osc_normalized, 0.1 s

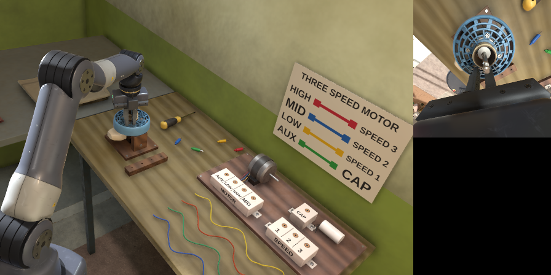R 609 -60 126, 2 -1 -100, 53 -85 2, 13. Base. Camera -387 -394 869, 80 5 -60, 17 -98 14

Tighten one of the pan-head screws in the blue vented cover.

[0.000, 0.000, 0.000, 0.000, 0.000, 0.000, 0.76, 0.000, 0.000, 0.000]
